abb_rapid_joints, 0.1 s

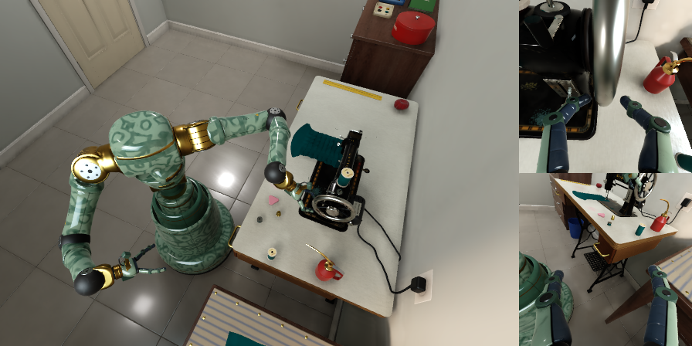R joints 39 36 -18 111 109 -83 22, 372 -63 863, -13 92 -36, 93 24 27, 83, tips 0 -50 96, 0 49 97. L joints -39 84 54 124 -142 82 -15, 400 439 900, 57 57 -59, 71 -71 0, 30, tips 0 20 96, 0 -20 97. Torso joints 226. Camera 679 128 1650, -51 22 -83, 37 93 2
T_ROB_R: MoveAbsJ [38.9,35.9,-17.7,111.1,108.7,-83.3,21.9], vmax, fine, tool0;
T_ROB_R: g_MoveTo 83.2;
T_ROB_R: Set_thumb [0.0,-49.5,96.4];
T_ROB_R: Set_index [0.0,49.0,96.9];
T_ROB_L: MoveAbsJ [-39.0,84.2,54.4,124.1,-142.0,81.6,-14.6], vmax, fine, tool0;
T_ROB_L: g_MoveTo 29.6;
T_ROB_L: Set_thumb [0.0,20.5,96.4];
T_ROB_L: Set_index [0.0,-20.0,96.8];
Set_torso [225.8];

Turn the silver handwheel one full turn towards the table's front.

T_ROB_L: MoveAbsJ [-38.5,83.2,54.8,126.9,-142.0,83.8,-14.2], vmax, fine, tool0;
T_ROB_L: g_MoveTo 31.8;
T_ROB_L: Set_thumb [0.0,21.6,96.4];
T_ROB_L: Set_index [0.0,-21.1,96.8];
